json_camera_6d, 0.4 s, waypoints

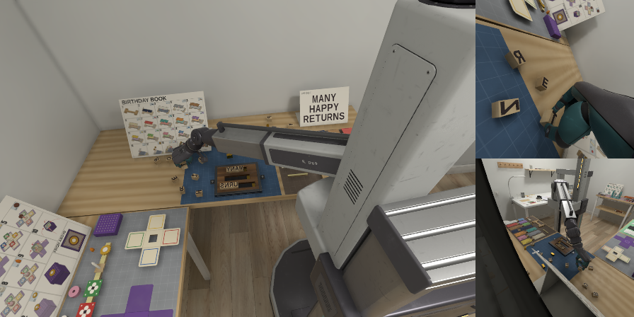R -259 30 1126, -4 39 92, -95 28 -16, 6, tips 15 29 121, 16 67 123, 7 34 81, -8 30 74, -17 31 65. Base. Camera 848, -8 -69 -72
{"arm": {"position": [-0.259, 0.030, 1.126], "rotation": [0.322, 0.877, -0.357, -0.946, 0.281, -0.164], "gripper": 0.006, "thumb": [0.015, 0.029, 0.121], "index": [0.016, 0.067, 0.123], "middle": [0.007, 0.034, 0.081], "ring": [-0.008, 0.030, 0.074], "little": [-0.017, 0.031, 0.065]}, "base": [0.000, 0.000, 0.000]}

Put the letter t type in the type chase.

{"arm": {"position": [-0.215, 0.016, 1.078], "rotation": [0.032, 0.928, -0.372, -0.997, 0.057, 0.057], "gripper": 0.000, "thumb": [0.017, 0.046, 0.116], "index": [0.018, 0.051, 0.119], "middle": [0.007, 0.032, 0.075], "ring": [-0.008, 0.028, 0.068], "little": [-0.016, 0.030, 0.059]}, "base": [0.000, 0.000, 0.000]}
